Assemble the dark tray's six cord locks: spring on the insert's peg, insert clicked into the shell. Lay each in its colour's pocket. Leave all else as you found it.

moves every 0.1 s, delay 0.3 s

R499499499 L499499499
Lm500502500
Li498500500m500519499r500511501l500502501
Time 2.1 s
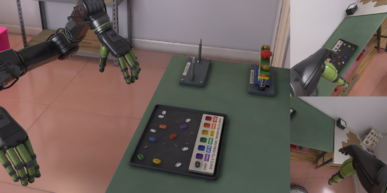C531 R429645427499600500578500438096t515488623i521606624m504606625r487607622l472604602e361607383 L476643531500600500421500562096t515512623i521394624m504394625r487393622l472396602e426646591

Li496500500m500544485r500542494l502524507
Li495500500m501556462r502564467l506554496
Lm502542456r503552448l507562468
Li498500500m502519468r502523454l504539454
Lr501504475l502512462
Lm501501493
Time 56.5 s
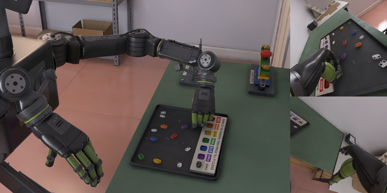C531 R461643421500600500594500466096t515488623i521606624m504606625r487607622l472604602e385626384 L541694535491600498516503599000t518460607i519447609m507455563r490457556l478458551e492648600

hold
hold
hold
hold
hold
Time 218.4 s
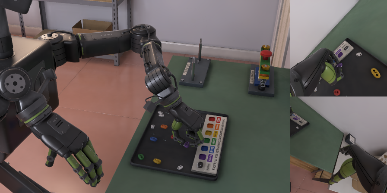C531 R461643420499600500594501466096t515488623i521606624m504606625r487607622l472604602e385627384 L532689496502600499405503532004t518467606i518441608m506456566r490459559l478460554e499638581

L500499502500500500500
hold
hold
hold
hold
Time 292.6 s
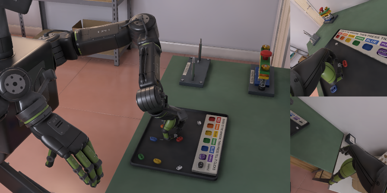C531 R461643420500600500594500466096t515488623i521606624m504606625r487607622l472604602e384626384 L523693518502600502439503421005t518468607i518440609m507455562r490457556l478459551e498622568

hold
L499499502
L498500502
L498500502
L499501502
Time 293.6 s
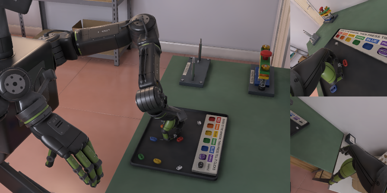C531 R461643420500600500594500466096t515488623i521606624m504606625r487607622l472604602e384626384 L522694518502600502439503421005t518468607i518440609m507455562r490457556l478459551e498622568

L500499500
L501500499
hold
L500499500
L500499500
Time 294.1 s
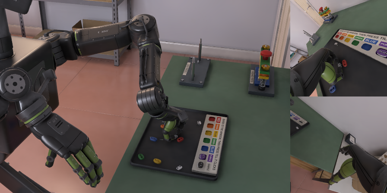C531 R461643420500600500594500466096t515488623i521606624m504606625r487607622l472604602e384626384 L523694518502600502439503421005t518468607i518440609m507455562r490457556l478459551e498622568

hold
L500499501
hold
hold
hold
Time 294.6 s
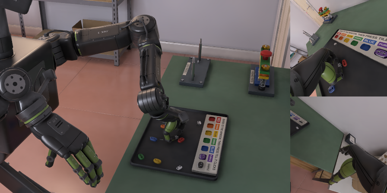C531 R461643420500600500594500466096t515488623i521606624m504606625r487607622l472604602e384626384 L523694517502600502439503421005t518468607i518440609m507455562r490457556l478459551e499623567

L499498502502500503500
L499497502504500506500
hold
hold
L500500501
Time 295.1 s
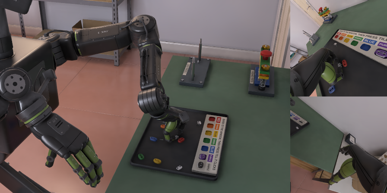C531 R461643420500600500594500466096t515488623i521606624m504606625r487607622l472604602e384626384 L523694517499600504439502421005t518468607i518440609m507455562r490457556l478459551e499623566

L500500500500500500500
L501500499
hold
L501499500
hold
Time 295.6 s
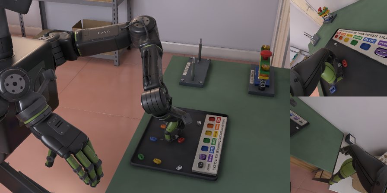C531 R461643420500600500594500466096t515488623i521606624m504606625r487607622l472604602e384626384 L523694517496600506439502421005t518468607i518440609m507455562r490457556l478459551e499623565

L501499500
hold
L501499499
hold
hold
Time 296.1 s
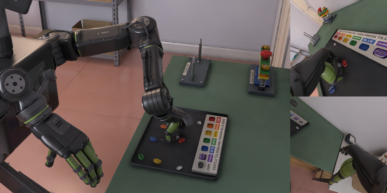C531 R461643420500600500594500466096t515488623i521606624m504606625r487607622l472604602e384626384 L524694517496600506439502421005t518468607i518440609m507455562r490457556l478459551e499623565

hold
hold
hold
hold
L498499501498497497500
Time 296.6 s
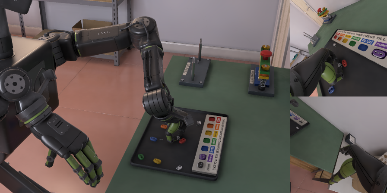C531 R461643420500600500594500466096t515488623i521606624m504606625r487607622l472604602e384626384 L524694516496600506439502421005t518468607i518440609m507455562r490457556l478459551e499623564

L496498501496495494500
L497498502
L499497502
L500498501499500500500
L500499500
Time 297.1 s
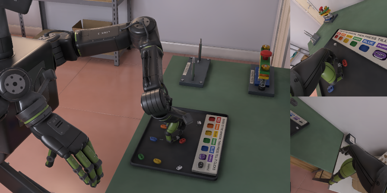C531 R461643420500600500594500466096t515488623i521606624m504606625r487607622l472604602e384626384 L524694516501600502442503419005t518468607i518440609m507455562r490457556l478459551e499623566

L501499500e499496497
L501499500e499496496
L501499500e500499498
hold
L501499499
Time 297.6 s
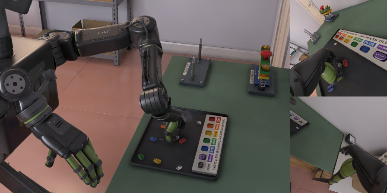C531 R461643420500600500594500466096t515488623i521606624m504606625r487607622l472604602e384626384 L524694516502600501442502418005t518468607i518440609m507455562r490457556l478459551e498622565

L501499499
hold
hold
hold
L498500501500497500500
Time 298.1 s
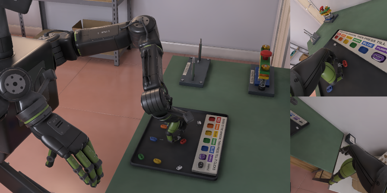C531 R461643420500600500594500466096t515488623i521606624m504606625r487607622l472604602e384626384 L525694515501600501442502418005t518468607i518440609m507455562r490457556l478459551e498622565

L497500501500495500500
L497500501
L498500502500499499500
L499500502
hold
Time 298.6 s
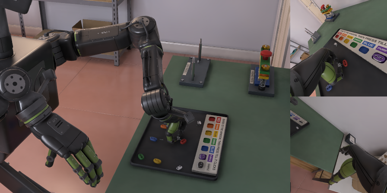C531 R461643420500600500594500466096t515488623i521606624m504606625r487607622l472604602e384626384 L524694515501600502446502416005t518468607i518440609m507455562r490457556l478459551e499623564

L501499500
hold
L500499500
hold
hold
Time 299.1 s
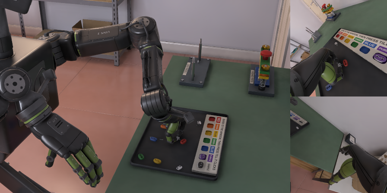C531 R461643420500600500594500466096t515488623i521606624m504606625r487607622l472604602e384626384 L524694515502600502446502416005t518468607i518440609m507455562r490457556l478459551e499623563

L500499501
L501499500
hold
L500499500
L501499500
L501499500
L501499500
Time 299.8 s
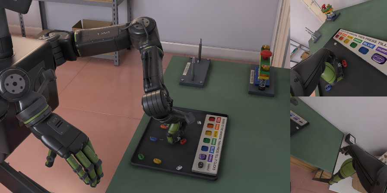C531 R461643420500600500594500466096t515488623i521606624m504606625r487607622l472604602e384626384 L525694515502600502446502416005t518468607i518440609m507455562r490457556l478459551e499623563

L501499500
hold
L500499500
L500499500
hold
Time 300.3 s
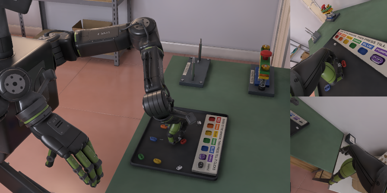C531 R461643420500600500594500466096t515488623i521606624m504606625r487607622l472604602e384626384 L525694514502600502446502416005t518468607i518440609m507455562r490457556l478459551e499623563

hold
L500499500
L501500500
L501500500t500496498i501506497
L501499500
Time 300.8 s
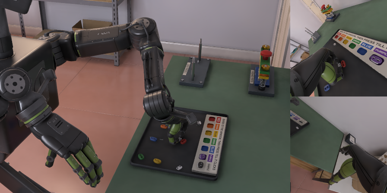C531 R461643420500600500594500466096t515488623i521606624m504606625r487607622l472604602e384626384 L526694514502600502446502416005t518468607i518440609m507455562r490457556l478459551e499623562

L501499500
L501499500
L501499500
L501499500
hold
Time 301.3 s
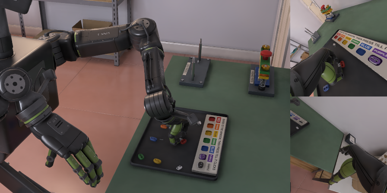C531 R461643420500600500594500466096t515488623i521606624m504606625r487607622l472604602e384626384 L526694513502600502446502416005t518468607i518440609m507455562r490457556l478459551e499623562

L500500500
L501500500
L501499500
L501499500
Lt500495497
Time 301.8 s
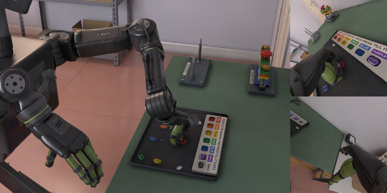C531 R461643420500600500594500466096t515488623i521606624m504606625r487607622l472604602e384626384 L527694513502600502446502416005t518468607i518440608m507455562r490457556l478459551e499624561

hold
L500499501
hold
hold
hold
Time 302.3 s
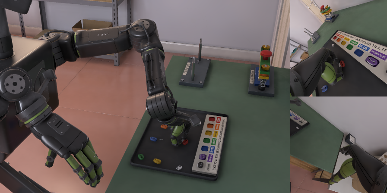C531 R461643420500600500594500466096t515488623i521606624m504606625r487607622l472604602e384626384 L528694512502600502446502416005t518468607i518440608m507455562r490457556l478459551e499624561

L499498502
hold
L500498502
L501498501
L501499500
L501499500
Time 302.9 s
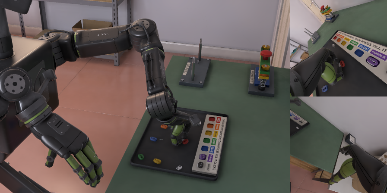C531 R461643420500600500594500466096t515488623i521606624m504606625r487607622l472604602e384626384 L528694512502600502446502416005t518468607i518440608m507455562r490457556l478459551e499624561

L501500500
L501500500
hold
L500499500
L501499499
